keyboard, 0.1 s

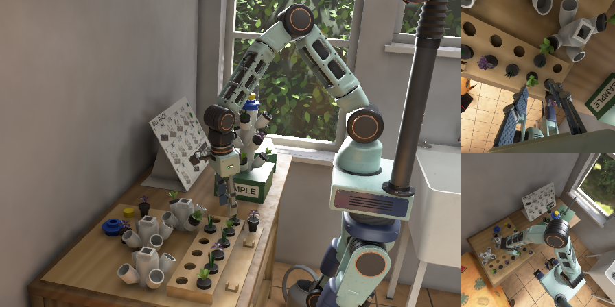R 23 649 1251, 12 99 12, -44 -5 90, 54. Base. Camera 790, 2 36 93, 100 -5 0

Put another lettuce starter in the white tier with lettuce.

> f5 s4 q1 l1
